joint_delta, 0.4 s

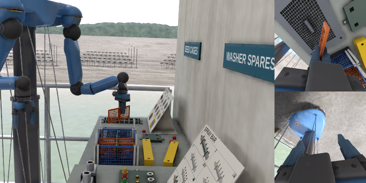R joints 0 -46 143 0 -97 0, 165 -215 995, 0 0 -100, 0 -100 0, 94. L joints 22 0 113 0 -113 60, 401 345 997, 0 1 -100, 99 -15 0, 8. Torso joints 831. Base. Camera 1493 -1158 1459, -54 83 -17, 83 55 4

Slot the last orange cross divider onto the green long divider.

R502499500500501498500 L361577422503500495492 B500500500
